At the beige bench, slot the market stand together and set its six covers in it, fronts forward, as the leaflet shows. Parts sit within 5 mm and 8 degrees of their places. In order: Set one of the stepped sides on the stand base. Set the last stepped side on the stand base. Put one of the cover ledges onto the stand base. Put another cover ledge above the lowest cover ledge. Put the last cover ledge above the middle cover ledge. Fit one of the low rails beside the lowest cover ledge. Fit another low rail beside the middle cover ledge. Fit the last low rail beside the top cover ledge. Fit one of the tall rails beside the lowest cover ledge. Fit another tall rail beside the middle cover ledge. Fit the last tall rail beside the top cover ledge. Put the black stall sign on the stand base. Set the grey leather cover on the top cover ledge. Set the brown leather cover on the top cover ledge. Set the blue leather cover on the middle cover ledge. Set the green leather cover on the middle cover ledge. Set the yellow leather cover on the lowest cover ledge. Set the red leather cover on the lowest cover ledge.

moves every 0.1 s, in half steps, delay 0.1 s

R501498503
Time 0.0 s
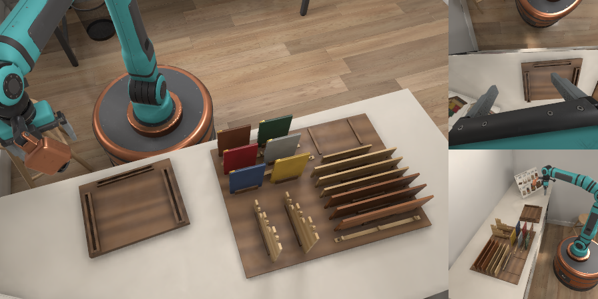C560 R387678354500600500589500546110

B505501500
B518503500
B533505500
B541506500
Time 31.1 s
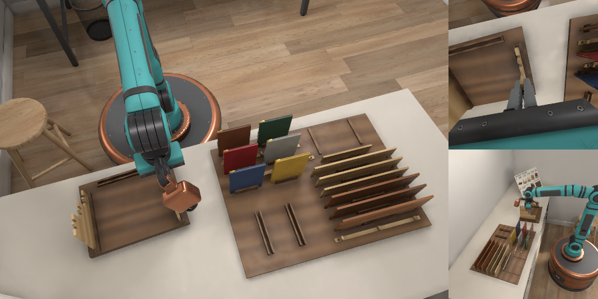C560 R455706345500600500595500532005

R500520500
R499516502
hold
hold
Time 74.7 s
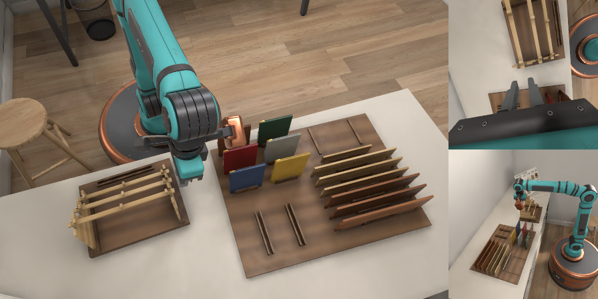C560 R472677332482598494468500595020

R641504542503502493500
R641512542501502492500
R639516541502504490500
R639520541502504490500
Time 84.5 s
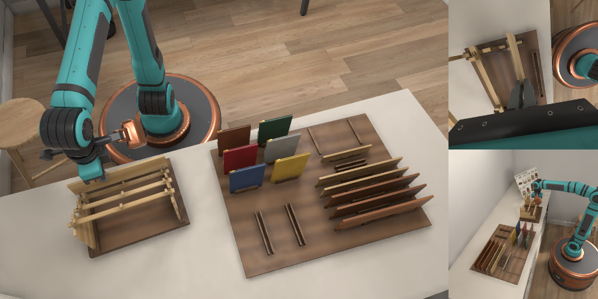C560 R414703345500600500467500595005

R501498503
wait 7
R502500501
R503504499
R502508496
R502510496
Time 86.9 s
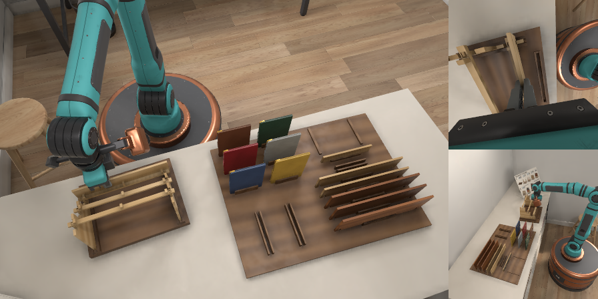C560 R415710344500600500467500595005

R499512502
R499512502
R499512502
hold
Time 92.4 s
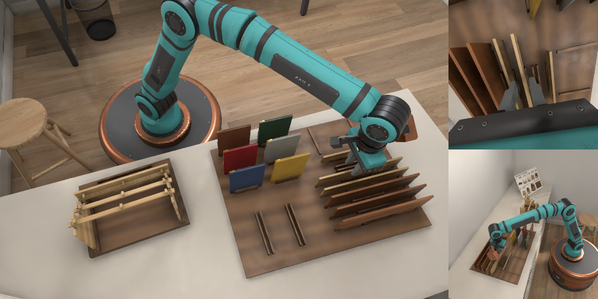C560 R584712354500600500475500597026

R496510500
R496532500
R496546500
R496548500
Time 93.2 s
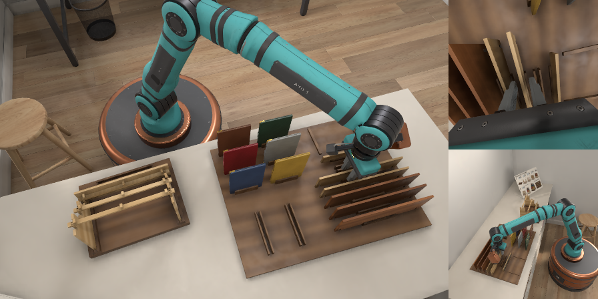C560 R583721354500600500475500597026

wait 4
R494496500
hold
hold
hold
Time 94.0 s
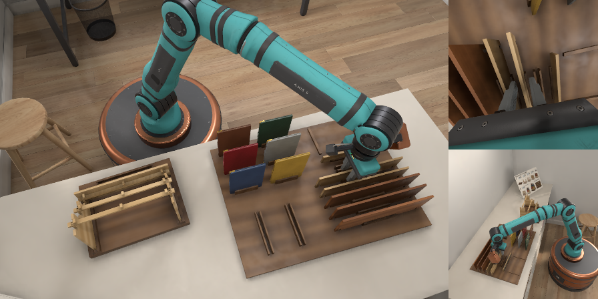C560 R583721354500600500475500597026

hold
R497496501500500500474
hold
hold
hold
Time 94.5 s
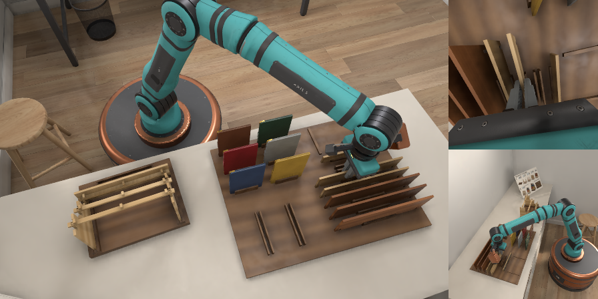C560 R583721354500600500475500597005

R497492501
R497470501
R497442501
R494404500
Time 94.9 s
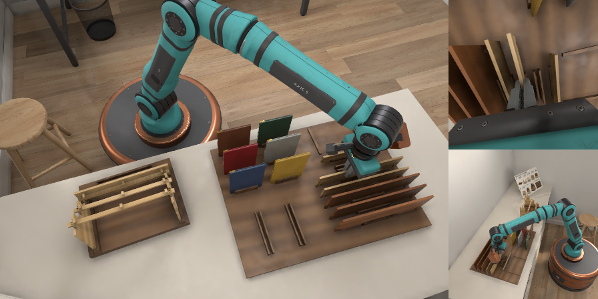C560 R583719354500600500475500597005

R486378498
R465366497
R440370493
R411384490
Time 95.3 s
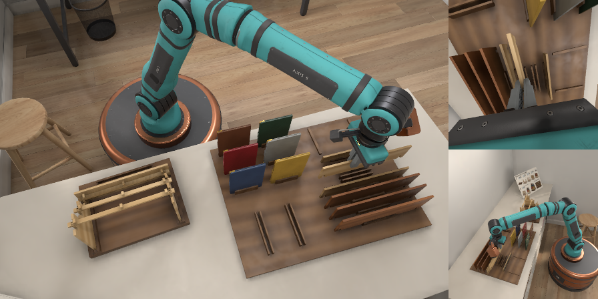C560 R580702353500600500475500597005

R390402488
R376420486500498500500
R366434485
R362446483
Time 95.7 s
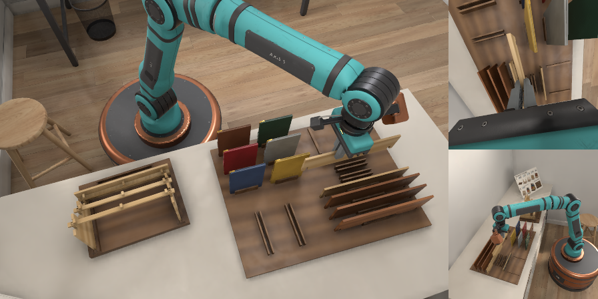C560 R564687351500600500475500597005

R358454483500498500500
R354462482
R352468483
R352474483499498502500
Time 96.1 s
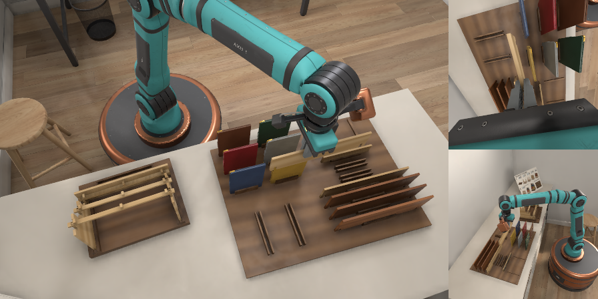C560 R542680348501600500473500596005

R352478483
R352482481499496502500
R352482481
R352484481
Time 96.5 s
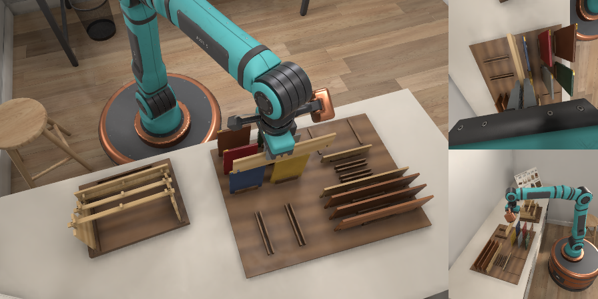C560 R518677345500600500472500596005

R352486483500498500500
R352486483
R350486482499496502500
R350486482
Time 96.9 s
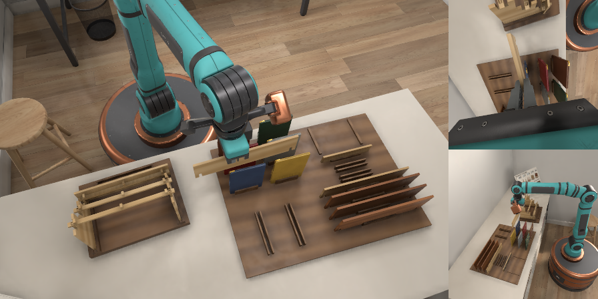C560 R495675342501600500471500596005

R350486482
R352488483499498502500
R352490481
R352494481499498502500
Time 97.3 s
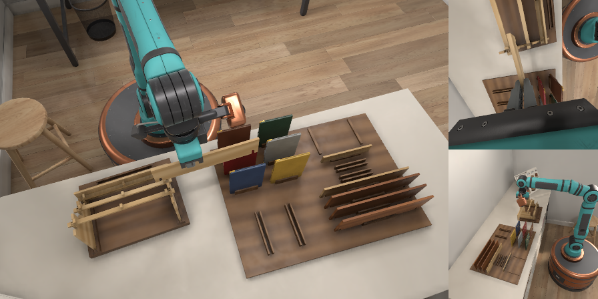C560 R472673339501600500469500595005

R352498481499498502500
R352504483
R352510483499498502500
R354520482
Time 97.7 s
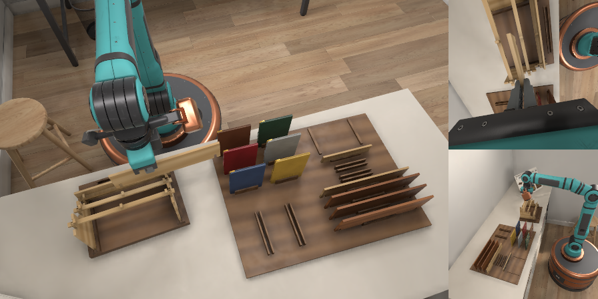C560 R449673336501600500468501595005

R356532483499498502500
R369554483
R385572486
R418578490
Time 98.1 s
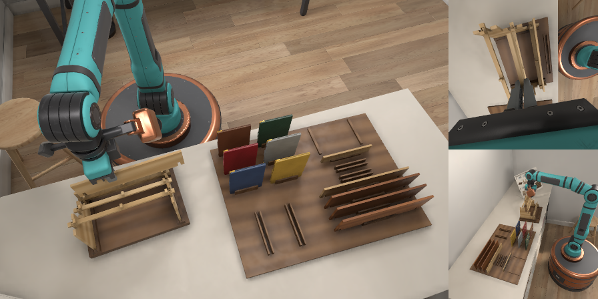C560 R427679333501600499467501594005

R450574495
R478550500
R493526501
hold
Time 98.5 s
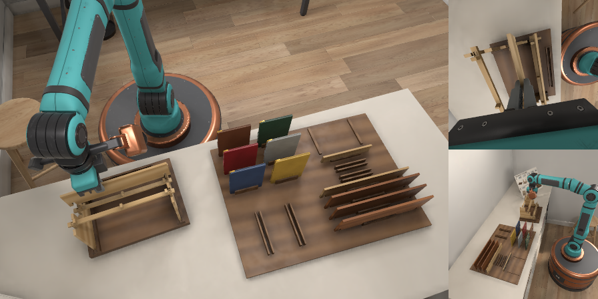C560 R418691332500600499467501594005

hold
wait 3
R503498503
hold
R504498502
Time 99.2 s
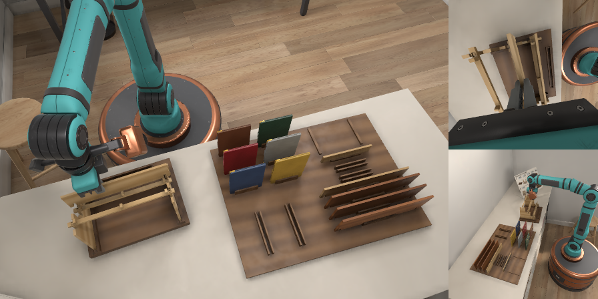C560 R418691332500600499467501594005

hold
hold
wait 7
R501500503
R501504503503500499500
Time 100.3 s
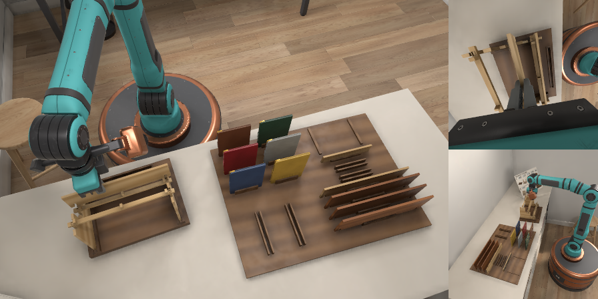C560 R418691331500600499467501594005

R502508501
R503508499
R503510499500500500500
R502510501
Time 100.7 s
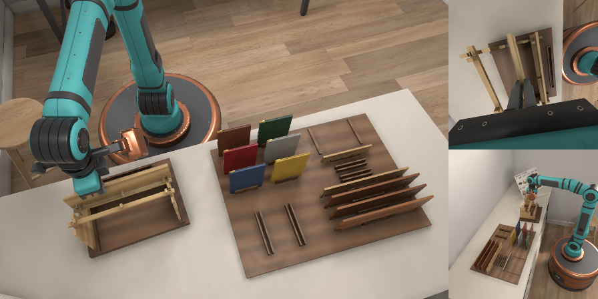C560 R419693331500600501467500594005

R501512503
R501512503
R501512503
R501512503
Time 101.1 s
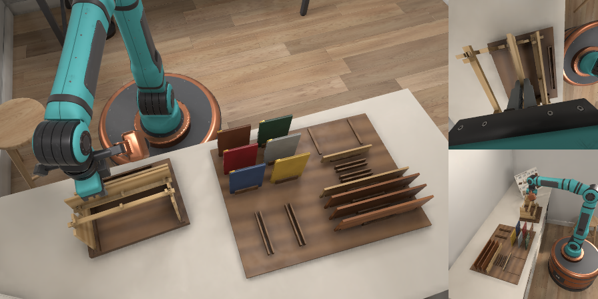C560 R419695331500600500467500594005

R501512503
R499514502
R499514502
R499514502
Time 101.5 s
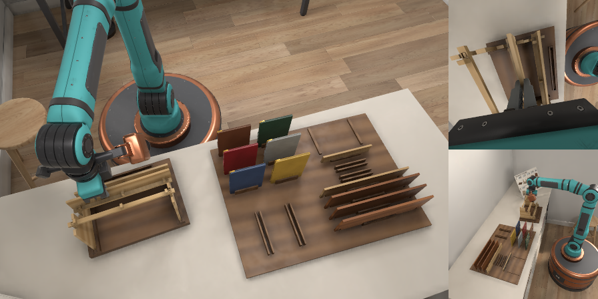C560 R419697331500600500467500594005

R501512503
R501512503
R501512503
R501512503
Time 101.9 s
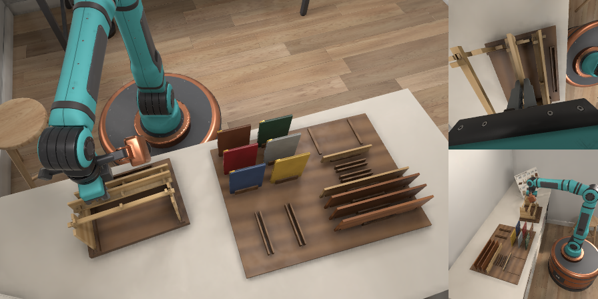C560 R419700331500600500467500594005

R501510503
R501504503
hold
hold
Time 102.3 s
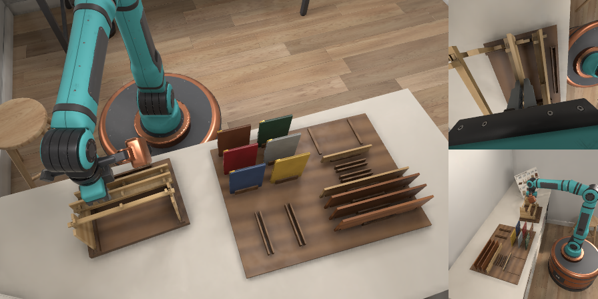C560 R419701331500600500467500594005

hold
hold
R501498503500500500521
hold
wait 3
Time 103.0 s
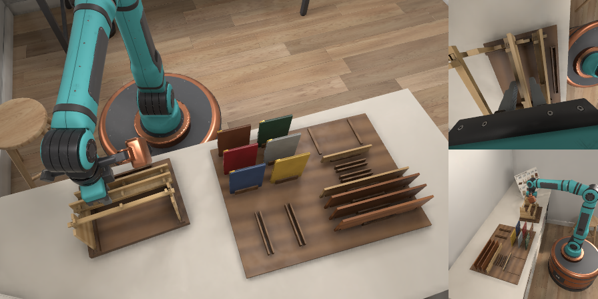C560 R419702331500600500467500594026

R499480502
R501456503
R518426503
R541406506
R574410508
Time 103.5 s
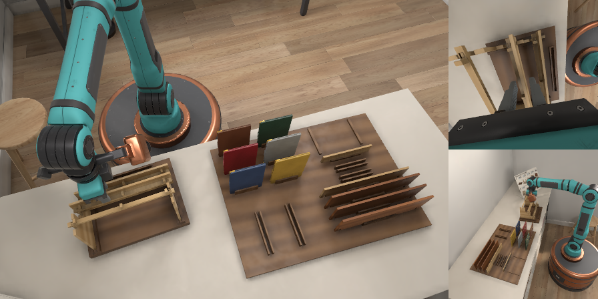C560 R420695331500600500467500594026

R603424512
R626446514
R637464514500502500500
R643480515
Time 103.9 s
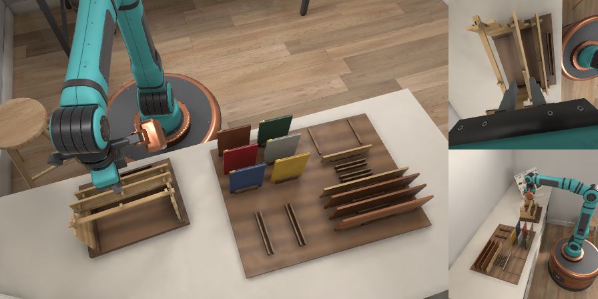C560 R436683332499600500467500595026

R645490515
R647498516499502497500
R647502516
R647506516499502497500
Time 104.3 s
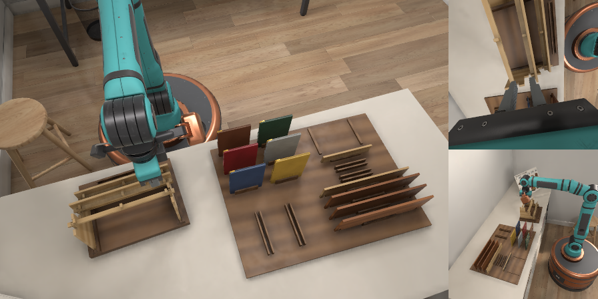C560 R455682334499600500468500595026

R647510514501502498500
R646512514
R646516514501502498500
R645516515
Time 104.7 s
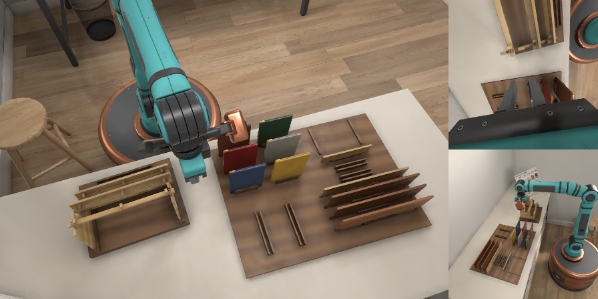C560 R478683336499600500470500595026

R645516515499504497500
R645516515
R646516514
R646518514501502498500
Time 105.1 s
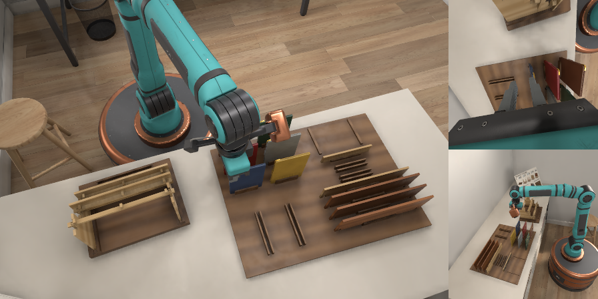C560 R501686338499600500471500596026

R646518514
R646518514501502498500
R646518514499502497500
R644520513
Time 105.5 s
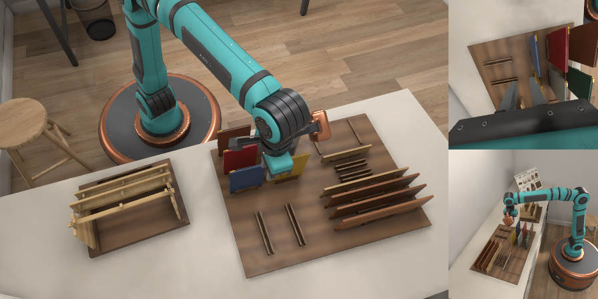C560 R524689340499600500472500596026

R643522515499504497500
R643524515
R643526515
R642530512500502500500
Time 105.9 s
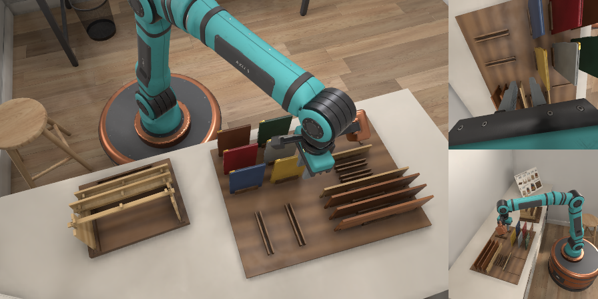C560 R547692342500600500474500597026

R640534511
R636542512
R631550512
R606554510
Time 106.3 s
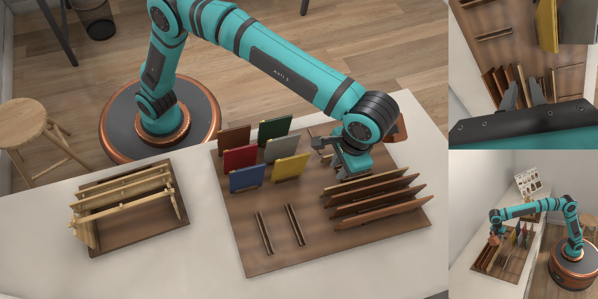C560 R570698344499600500475500597026

R577558507
R543544506
hold
hold
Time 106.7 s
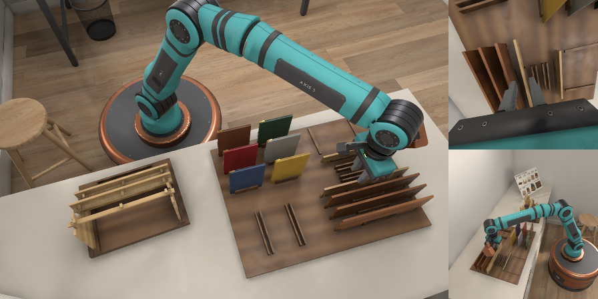C560 R585707345499600500475500597026

hold
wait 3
R496496500
R494496500
hold
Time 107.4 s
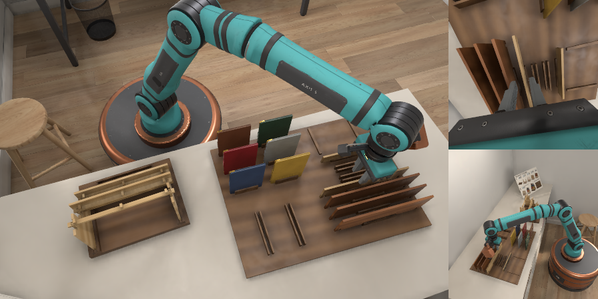C560 R585708346500600500475500597026

hold
hold
R497516501
R497534501501502498500
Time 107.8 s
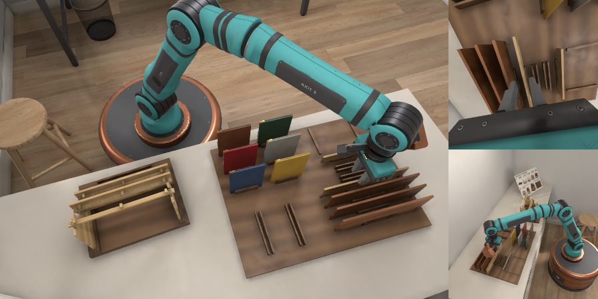C560 R585708345500600500475500597026

R497556501
R498562499
R497558501
R498544499
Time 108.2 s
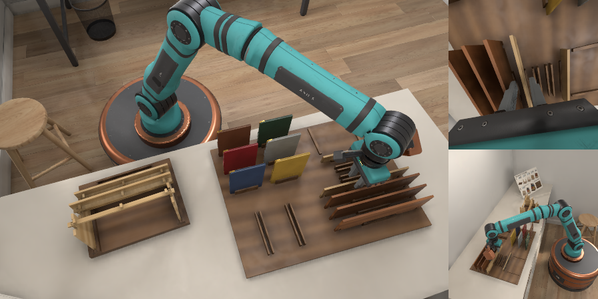C560 R585718345500600500475500597026

R497526501
hold
hold
hold
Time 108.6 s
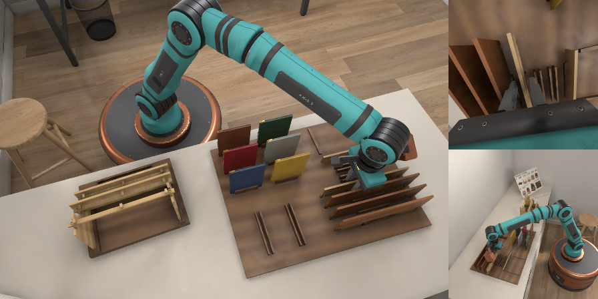C560 R585721345500600500475500597026

R497496501
hold
R497496501500500500474
hold
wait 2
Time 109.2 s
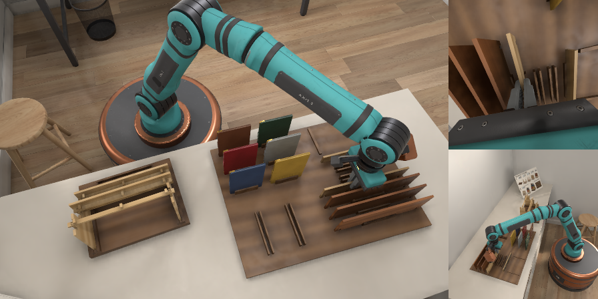C560 R585721345500600500475500597005

R497492501
R497472501
R497446501
R494408500
R486382498
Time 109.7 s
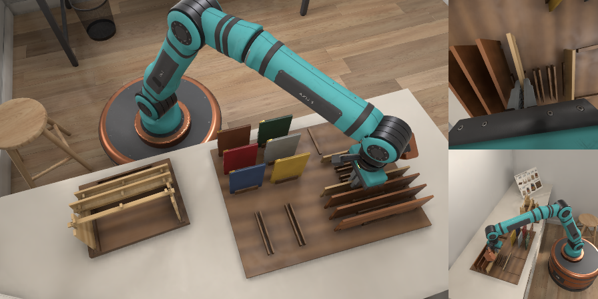C560 R585718345500600500475500597005

R463372496
R438374492
R410388487
R392402484
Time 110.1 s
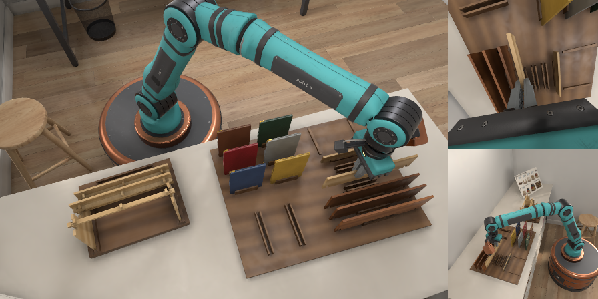C560 R581700345500600500475500597005

R378418483500498500500
R370432480
R364442479
R362448479499498502500
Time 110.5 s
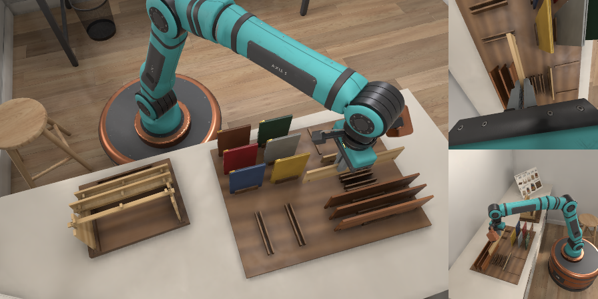C560 R563686342501600500475500597005

R357454479
R357458479499498502500
R356464478500498500500
R356466478500498500500
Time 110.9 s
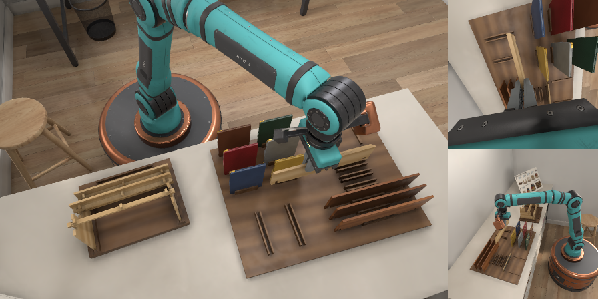C560 R542679338500600500474500596005

R354470477500498500500
R353472479500498500500
R353474479
R354474477499496502500
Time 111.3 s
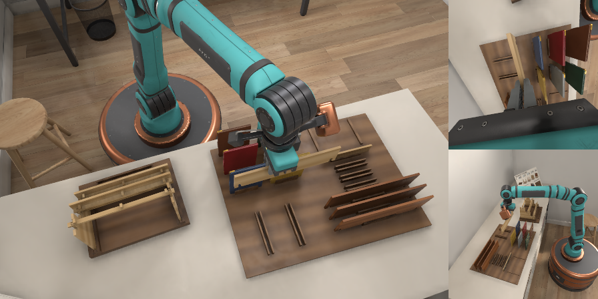C560 R516674334501600500472500596005

R354474477
R356474478499496502500
R356474478
R356474478
